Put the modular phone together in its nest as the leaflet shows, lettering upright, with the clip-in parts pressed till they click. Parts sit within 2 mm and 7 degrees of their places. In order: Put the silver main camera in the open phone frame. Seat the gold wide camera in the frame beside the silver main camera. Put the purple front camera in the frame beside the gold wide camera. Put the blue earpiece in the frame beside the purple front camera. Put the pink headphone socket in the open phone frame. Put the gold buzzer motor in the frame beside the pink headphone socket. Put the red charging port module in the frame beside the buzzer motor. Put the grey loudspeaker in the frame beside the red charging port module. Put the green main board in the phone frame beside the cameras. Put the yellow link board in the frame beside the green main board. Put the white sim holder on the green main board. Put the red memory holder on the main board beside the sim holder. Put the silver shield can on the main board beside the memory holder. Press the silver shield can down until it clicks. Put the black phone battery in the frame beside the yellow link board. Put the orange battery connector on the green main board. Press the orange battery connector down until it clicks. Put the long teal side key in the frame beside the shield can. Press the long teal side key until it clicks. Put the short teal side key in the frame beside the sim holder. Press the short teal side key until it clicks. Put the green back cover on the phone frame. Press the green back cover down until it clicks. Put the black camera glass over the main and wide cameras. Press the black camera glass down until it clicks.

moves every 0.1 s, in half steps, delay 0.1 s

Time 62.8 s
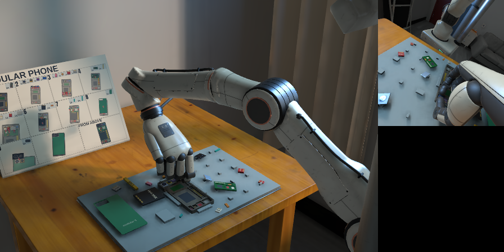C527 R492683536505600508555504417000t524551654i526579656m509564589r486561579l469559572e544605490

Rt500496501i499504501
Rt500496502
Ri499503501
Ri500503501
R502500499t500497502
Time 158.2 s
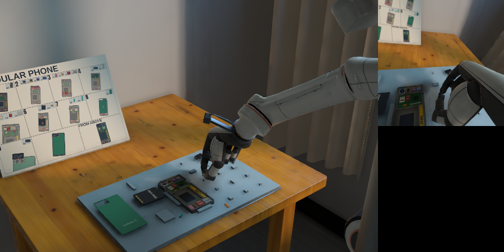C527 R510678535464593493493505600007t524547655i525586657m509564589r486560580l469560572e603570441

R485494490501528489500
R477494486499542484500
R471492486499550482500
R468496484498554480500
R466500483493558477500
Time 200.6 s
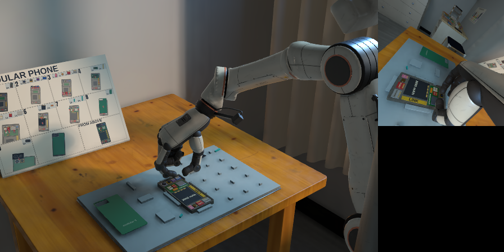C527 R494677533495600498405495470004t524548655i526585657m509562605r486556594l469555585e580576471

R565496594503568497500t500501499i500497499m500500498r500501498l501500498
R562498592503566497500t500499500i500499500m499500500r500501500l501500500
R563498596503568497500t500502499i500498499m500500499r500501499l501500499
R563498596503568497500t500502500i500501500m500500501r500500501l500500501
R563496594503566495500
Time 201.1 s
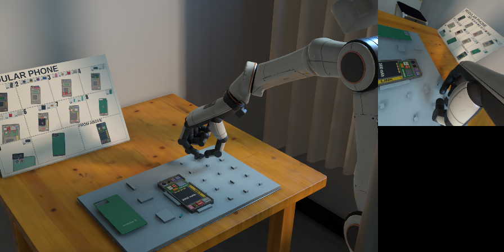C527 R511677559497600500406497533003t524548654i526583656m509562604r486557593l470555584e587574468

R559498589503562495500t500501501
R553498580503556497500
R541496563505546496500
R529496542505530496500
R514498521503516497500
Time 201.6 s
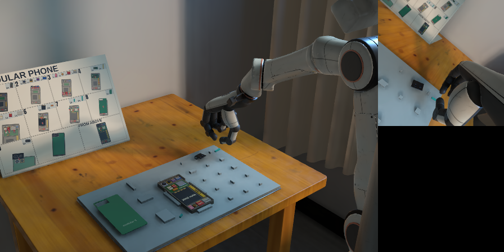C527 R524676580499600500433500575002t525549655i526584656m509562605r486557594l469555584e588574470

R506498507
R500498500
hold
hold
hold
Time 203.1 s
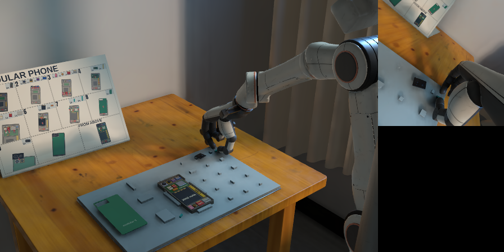C527 R523685580500600501438500578002t525549655i526584656m509562605r486557594l469555585e586575473

hold
Rt500505500i500496501
hold
Rt500505500i500495500
Rt500503500i501494500
Rt500503500
Rt500503500i501495500
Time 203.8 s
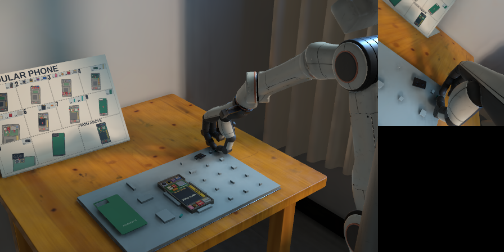C527 R523685580500600501438499578000t525555655i526579657m509561605r486557594l469555585e586575473

Rt500504500
Rt500501498i500498498r500500499
Rt500503497i500496497m500500496r500500496l501501497
Rl501501496
Rt501505498i501495498m500500495r500500496
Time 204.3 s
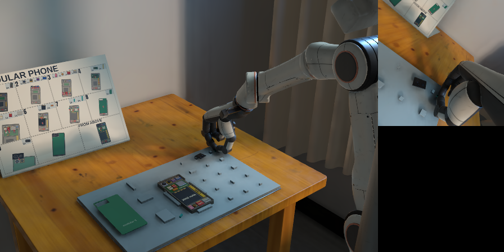C527 R523685580500600501438499578000t524556654i526576657m509562603r486557592l470556583e586575473

R501494498i501494498m500500495r500500496l501501496
R501488498
R498478494500504500500t501506497i501494497m500500496r500501496l501501497
R497470488502512499500m500500496r500501496l500501497
R494470479502520499500
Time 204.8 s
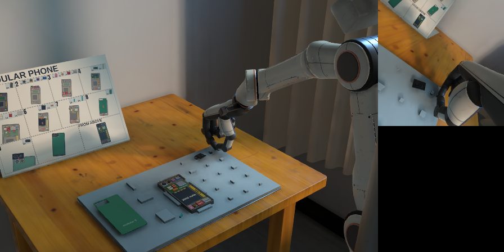C527 R522682579500600501440499580000t524555655i526575657m509562596r486557586l470558577e587575471

R490478472499526498500m500500496r500501496l500501497
R487484468499528498500
R487486468501528498500m500501497r500501497l500501497
R486488467501530496500m500502498r499502498
R485494463501532496500
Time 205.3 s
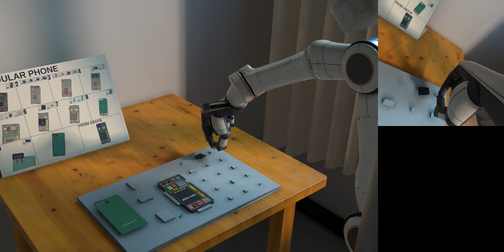C527 R519677572501600501462499592000t524555655i526575657m510563591r486559581l469559573e588572463

R482494461501536496500
R482494461501536496500m500500499r500502499
R478496454501546496500
R473498437500562494500
R468498426500570494500
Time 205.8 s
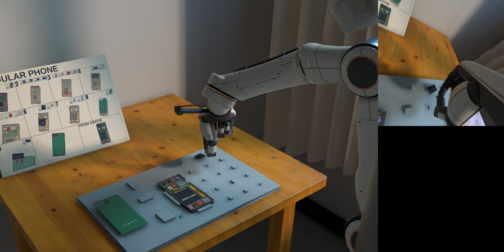C527 R514676560503600501500499600000t524555655i526575657m510564589r486561579l469559572e586572459

R464500421498574492500
R466502425496574493500
R465502423494576493500
R469502428492570494500
R472502433492562494500
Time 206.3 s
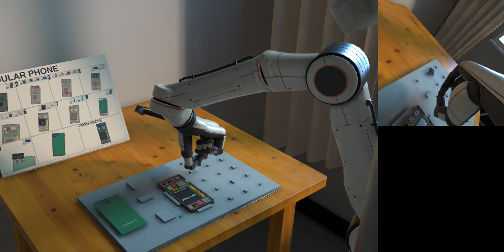C527 R505676540506600498565498576000t524555655i526575657m510564589r486561579l469559572e570577463

R478502446493550496500
R485502463493534498500
R494502481493518498500
hold
R501500498
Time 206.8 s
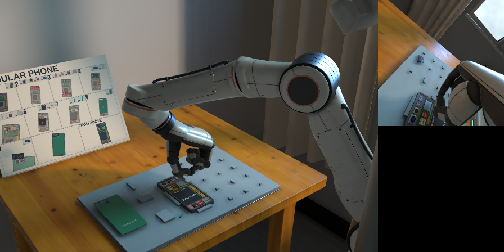C527 R501676529506600493587498550000t524555655i526575657m510564589r486561579l469559572e558583466

hold
hold
R499504502503500503500
R496512507508500506500
R494518508510500505500
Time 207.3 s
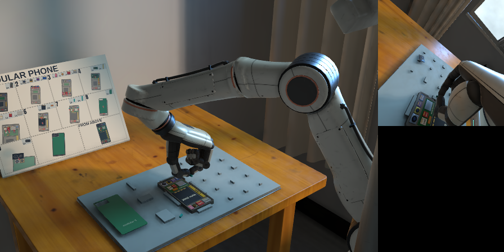C527 R500677530505600493587499550000t524555655i526575657m510564589r486561579l469559572e558583467

R496522507510502505500
R499520504506502505500
R502514501
R502506499
R502502499
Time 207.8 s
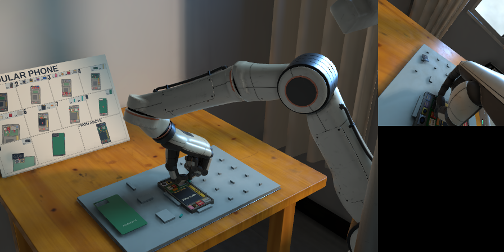C527 R499683532502600498587499549000t524555655i526575657m510564589r486561579l469559572e557583467

R501500502
R501500502
R501500502
R502502499502500501500
hold
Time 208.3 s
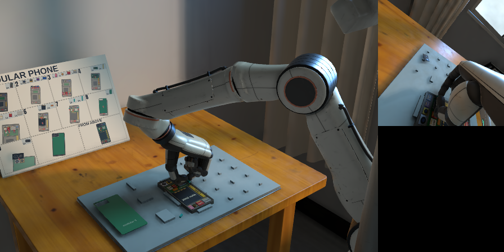C527 R498683532501600499587499549000t524556655i526575657m510564589r486561579l469559572e557583467

R502502499
R499502498
R499500496501500502500
R501500496508500506500
R503502495514500511500t501504499i501495497
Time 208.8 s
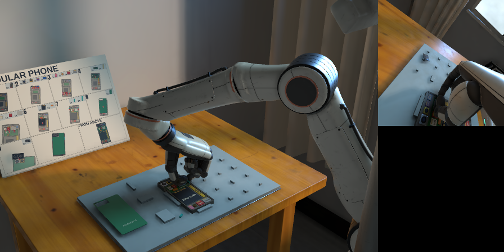C527 R498684532500600500587500549000t524556654i526576658m510564589r486561579l469559572e557583466

R503500497510500507500t500501500i500498499
Rt500499500i500501500
Rt500498500
Rt500497500i500502500
Rt500496500i500503500
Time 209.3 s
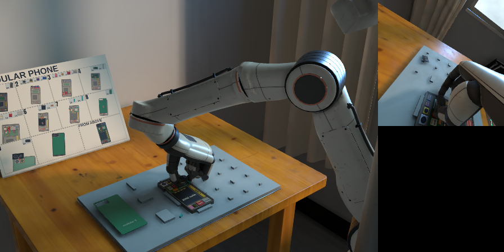C527 R498684532496600507587500549000t524555654i526576657m510564589r486561579l469559572e560581464

Rt500493501i499507500m500499503r500499502l500499502
Rt500492501i499507500m500499508
Rt500492501i499504499m500497510r500497508l501497507
Rt501493501m499499510r500498505l501498504
Rm499500507r500496506l501498508
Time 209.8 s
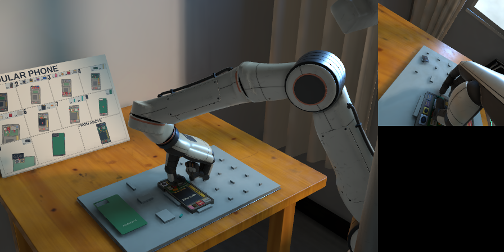C527 R498684532496600507587500549004t524547654i525584657m510561598r486559585l469557577e560581464

Rm499502505r500497505
R502500499t500498501m500501503l501499505
Rm500500502r500500503
Rt499499502m500500502r500501502
Rt500495502i500504500r500501502l500500501
R502496499r500501502
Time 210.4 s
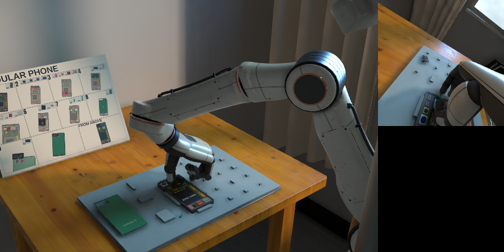C527 R498684532496600506587500549007t525545654i525584657m509561605r486556592l470555584e560581464

R502492499t500494501
R504490501499500498500t499496501
R510492505498500494500t499501500
R515496510498500492500t500505499
R517498510495500491500
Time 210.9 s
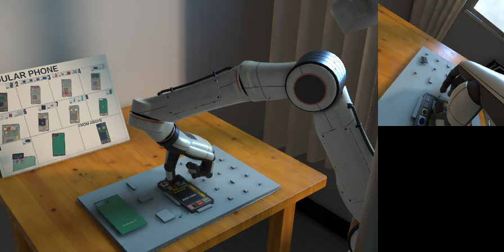C527 R499682532498600506587499549014t524540656i525588657m509562606r486557594l470555585e560581464

R517500508495500491500
R514502506498500492500
R507504504
R502504501
R502506499
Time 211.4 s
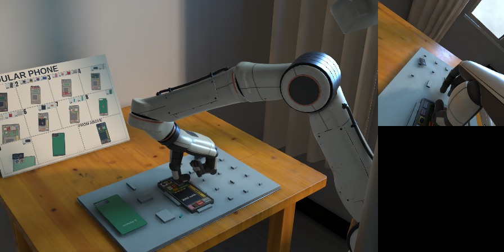C527 R503683534505600503587495549010t525544655i525588657m509562606r486557594l470555585e558583466

R504508499
R504512499
R502518499
R502522499t500499502
R504524499
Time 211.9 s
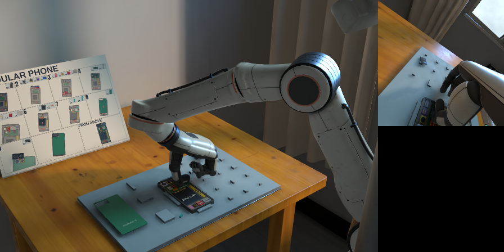C527 R502684534504600503587495549008t524546652i525588657m509562606r486557594l470555585e558583466

R506526500
R506528500t501497505
Rt501496507
Rt502495508
Rt502494509
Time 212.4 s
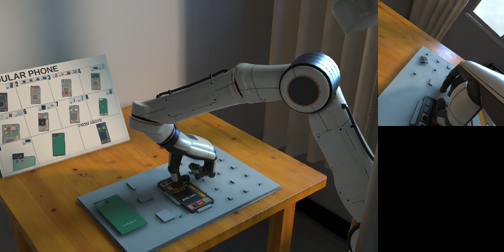C527 R501685534503600503587496550006t523548650i525588657m509562606r486557594l470555585e558583466

hold
Rt502493509
R508522500t503492510
R508516500t503491510
R507506502
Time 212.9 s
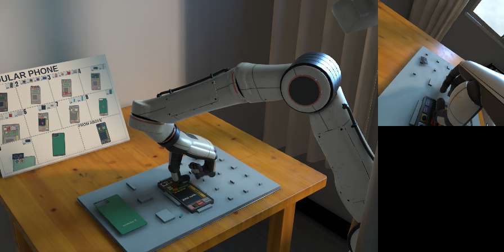C527 R502684534502600503587496550006t524548652i525588657m509562606r486557594l470555585e558582466

R506496500500502494500t501496504i500497500
R501488489501508496500t500499499i500498499
R495480476499516498500t500505496i500496498m500500497r500501498l501501498
R489474455500532500500t500508495i501494498m500499495r500500496l501501496
R485476436499548502500r500500496l501501496
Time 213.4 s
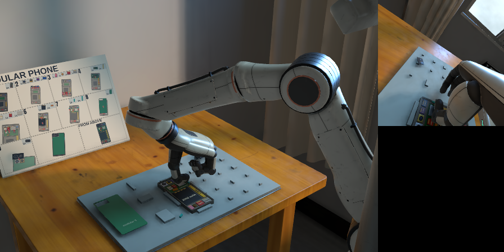C527 R502681532504600503590495544007t525546655i525586656m509562605r486557593l470555584e558583466

R482482416499560502500t499498501i499502501m500500503r500500502l500499502
R481490406499568502500t499499501i499501501m500501503r499500503l500499502
R477496400497572503500t499498502i499502502m500501504r499500503l500500503
R478498402497570505500t500501500i500498500m500501501
R480498410497564505500t500500501i500499500m500500501
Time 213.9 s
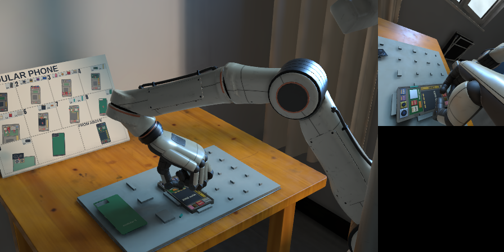C527 R496677509502600501599498490002t524550654i525584656m509562604r486557593l470555584e552586466

R485496425497554505500
R491498446497538503500
R496498466497524503500
R499498484497512503500
hold
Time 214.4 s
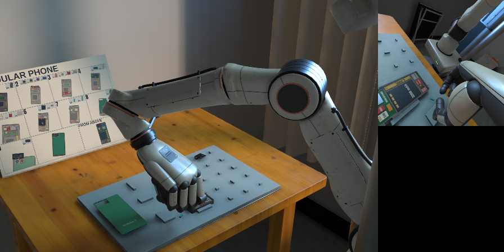C527 R492677492500600501586501448002t524550655i525584657m509561605r486557593l470556584e552586465

R502498499
hold
R502500501
R506508507
R510518512
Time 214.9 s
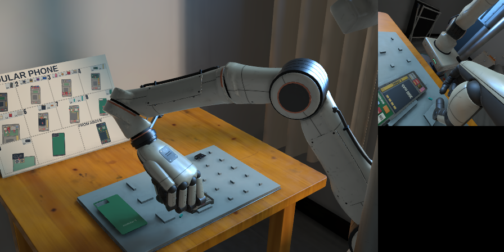C527 R492677491499600500585501447002t524550655i525584657m509561605r486557593l470556584e553585465

R510528514
R508532514
R507528508
R504516501500498500500
R502508499
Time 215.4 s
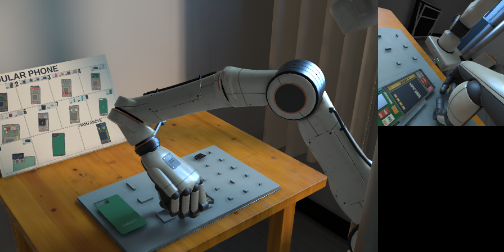C527 R494684494499600500585500447002t524550655i525584657m509561605r486557593l470556584e552587467

R502504499
hold
Rt500500499
hold
Rt500505500i500495500
hold
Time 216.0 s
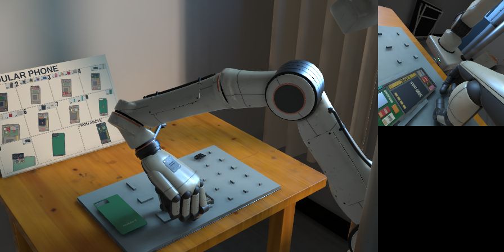C527 R494686494500600500585500447002t524550654i525584657m509561605r486557593l470556584e551587467

Ri501495500
Rt500504500i501495500
Ri501495500
Rt500504500i500496500
Rt500500499i500499499
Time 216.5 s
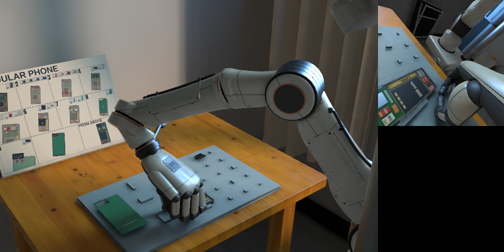C527 R494685494500600500585500447000t524556655i527576657m509561605r486557593l470556584e551587467

Rt500502498i500497498m500500498r500501498l500500498
Rt501503497m500500496r500500496l501500496
Rt501504498i501496498m500500495r500500496
Rt501505498m500500495r500500496l501501496
R502494499i501495498m500500495r500501496l501501496
